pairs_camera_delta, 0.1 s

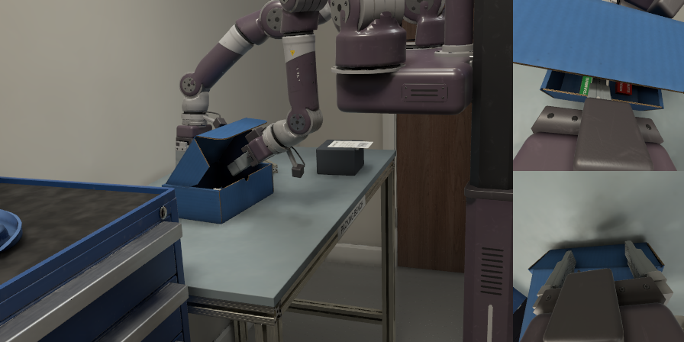R -160 5 1629, -3 99 15, 48 -12 87, 94. L -50 -7 1502, -69 47 55, 49 -26 83, 0. Base. Camera 1266, -6 -96 -26

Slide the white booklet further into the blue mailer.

R: position x=+0 y=+0 z=+0 rotation rx=+0.0 ry=+0.0 rz=+0.0 | L: position x=-14 y=+10 z=+11 rotation rx=-0.4 ry=+0.3 rz=-0.8 grip=+5 | base forward=+0 left=+0 turn_left=+0.0
